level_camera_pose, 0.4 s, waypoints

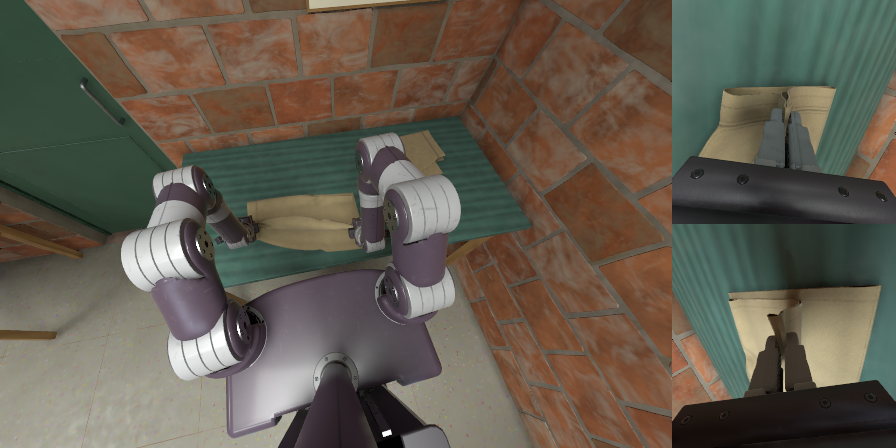R 78 789 400, -14 78 60, 15 62 -77, 10. L -344 819 421, -17 79 60, -14 -62 77, 7. Base. Camera 1653, 0 89 46, 100 0 0
R519697350486578560515562423010 L414705355483579560486438577007 B500500500

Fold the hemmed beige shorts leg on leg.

R520705348485573567513568428006 L414707354483573566487432572008
